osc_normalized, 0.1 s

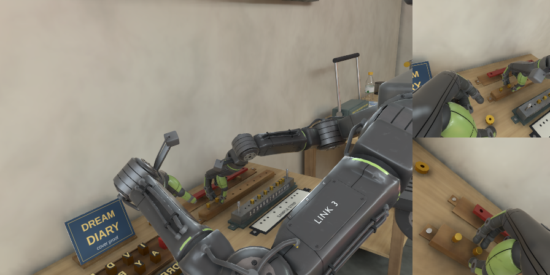R 571 87 49, 4 0 -100, 100 1 4, 21, tips 15 29 125, 24 64 125, 6 64 125, -9 41 66, -21 39 60. L 469 305 183, -16 -69 -70, -97 23 0, 24, tips 15 -19 124, 15 -75 125, 6 -43 75, -10 -40 66, -21 -39 60. Base. Camera -66 756 538, 67 -68 -29, -73 -68 -8

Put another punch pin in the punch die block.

[0.000, 0.000, 0.000, 0.000, 0.000, 0.000, 0.80, 0.000, 0.000, 0.000, 0.000, 0.000, 0.000, 0.000, 0.000, 0.000, 0.000, 0.000, 0.000, 0.000, 0.000, 0.000, 0.000, 0.000, 0.000, 0.000, 0.000, 0.000, 0.48, 0.000, 0.000, 0.000, 0.000, 0.000, 0.000, 0.000, 0.000, 0.000, 0.000, 0.000, 0.000, 0.000, 0.000, 0.000, 0.000, 0.000, 0.000]
